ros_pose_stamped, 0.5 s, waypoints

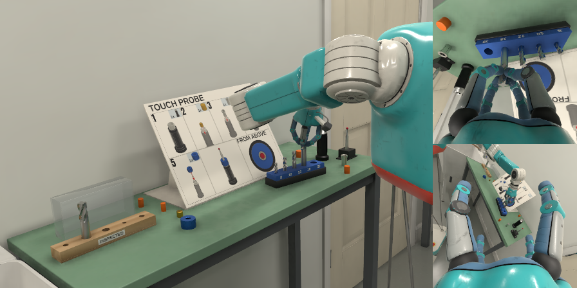R 378 -258 309, 16 97 -17, 97 -19 -14, 126, tips 0 -73 123, 72 0 123, 0 72 123, -72 0 123. L 571 149 110, 36 3 -93, -77 57 -28, 10, tips 0 8 121, 11 0 122, 0 -15 123, -11 0 123. Base. Camera -744 698 493, 94 -21 -26, -23 -97 -6
right_pose: {position: {x: 0.3783, y: -0.2576, z: 0.3093}, orientation: {x: -0.617, y: -0.452, z: -0.460, w: 0.450}}
right_gripper: {position: 0.1261}
right_thumb: {thumb_x: 0.0000, thumb_y: -0.0726, thumb_z: 0.1232}
right_index: {index_x: 0.0724, index_y: 0.0000, index_z: 0.1233}
right_middle: {middle_x: 0.0000, middle_y: 0.0724, middle_z: 0.1233}
right_ring: {ring_x: -0.0724, ring_y: 0.0000, ring_z: 0.1233}
left_pose: {position: {x: 0.5708, y: 0.1491, z: 0.1102}, orientation: {x: -0.456, y: 0.871, z: -0.072, w: 0.167}}
left_gripper: {position: 0.0097}
left_thumb: {thumb_x: 0.0000, thumb_y: 0.0079, thumb_z: 0.1210}
left_index: {index_x: 0.0110, index_y: 0.0000, index_z: 0.1225}
left_middle: {middle_x: 0.0000, middle_y: -0.0152, middle_z: 0.1228}
left_ring: {ring_x: -0.0109, ring_y: 0.0000, ring_z: 0.1226}
base: {forward: 0.0000, left: 0.0000, turn_left: 0.000}

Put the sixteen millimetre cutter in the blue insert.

right_pose: {position: {x: 0.3781, y: -0.2575, z: 0.3094}, orientation: {x: -0.617, y: -0.452, z: -0.461, w: 0.450}}
left_pose: {position: {x: 0.5702, y: 0.1494, z: 0.1053}, orientation: {x: -0.456, y: 0.871, z: -0.073, w: 0.168}}
left_gripper: {position: 0.0000}
left_thumb: {thumb_x: 0.0000, thumb_y: -0.0061, thumb_z: 0.1120}
left_index: {index_x: -0.0230, index_y: -0.0060, index_z: 0.0930}
left_middle: {middle_x: 0.0000, middle_y: 0.0228, middle_z: 0.0898}
left_ring: {ring_x: 0.0221, ring_y: -0.0060, ring_z: 0.0956}
base: {forward: 0.0000, left: 0.0001, turn_left: 0.000}
